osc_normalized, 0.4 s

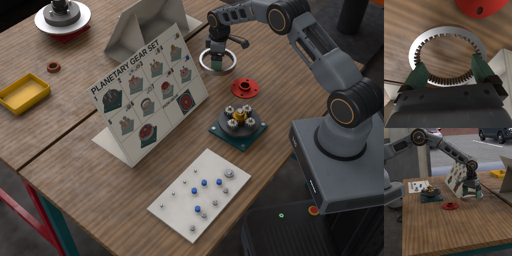R 329 -513 69, 0 0 -100, 31 95 0, 92. Base. Camera 653 772 1189, -11 -64 -76, -99 17 0

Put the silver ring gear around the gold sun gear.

[-0.244, 0.480, 0.266, 0.004, -0.003, 0.156, -0.99, 0.000, 0.000, 0.000]
